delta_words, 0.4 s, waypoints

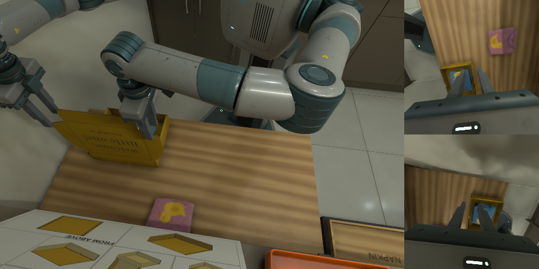R -441 559 404, 1 100 0, 14 0 99, 38. L -143 560 362, 0 100 0, -16 1 -99, 37. Base. Camera 835, 1 85 52, 100 -1 0

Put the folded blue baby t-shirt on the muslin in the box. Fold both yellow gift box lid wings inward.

R left 1 down 55 near 3 tipaway 0 L left 1 down 53 near 3 ccw 1 B500500500
